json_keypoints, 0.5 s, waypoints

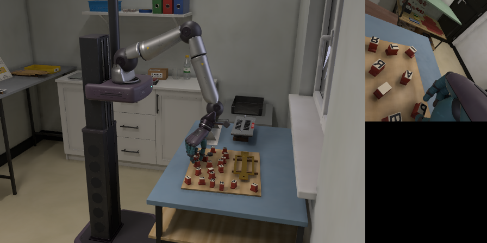R 460 -208 42, 0 0 -100, -59 -81 0, 15, tips 15 26 124, 15 68 125, 6 43 74, -10 40 66, -21 39 59. Base. Camera 750 -1660 750, -22 91 -34, 97 24 1
{"arm": {"points": [459.8, -208.1, 162.1, 470.1, -193.9, 42.1, 449.7, -221.8, 42.0], "thumb": [15.4, 26.1, 124.0], "index": [15.4, 68.1, 124.8], "middle": [6.4, 43.3, 74.0], "ring": [-9.8, 40.1, 65.6], "little": [-21.4, 39.0, 59.3]}, "base": [0.0, 0.0, 0.000]}

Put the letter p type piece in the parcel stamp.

{"arm": {"points": [459.6, -208.3, 156.1, 470.2, -193.7, 36.2, 449.2, -222.5, 36.1], "thumb": [15.5, 25.9, 124.4], "index": [15.4, 68.8, 125.2], "middle": [6.3, 43.3, 74.6], "ring": [-9.8, 40.1, 66.6], "little": [-21.4, 39.0, 60.3]}, "base": [0.0, -0.2, 0.000]}
